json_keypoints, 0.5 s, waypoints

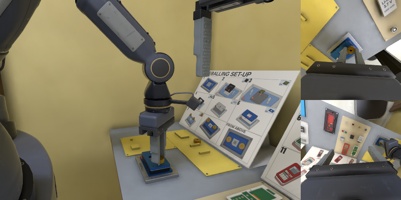R 336 -335 1078, 0 0 -100, 0 100 0, 110. L 409 -109 857, 0 0 -100, -94 -34 -1, 25. Base. Camera 125 -402 1078, 65 74 -18, 75 -67 -2
{"right": {"points": [335.8, -335.2, 1197.7, 335.5, -400.0, 1077.6, 335.6, -270.0, 1077.8]}, "left": {"points": [408.9, -109.2, 976.7, 388.5, -116.6, 856.6, 430.5, -101.3, 856.8]}, "base": [0.0, 0.0, 0.000]}

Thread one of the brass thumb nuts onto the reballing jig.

{"right": {"points": [335.6, -335.1, 1197.7, 335.5, -400.0, 1077.7, 335.6, -270.0, 1077.8]}, "left": {"points": [409.5, -109.7, 972.9, 392.8, -111.9, 852.8, 427.1, -107.1, 853.0]}}
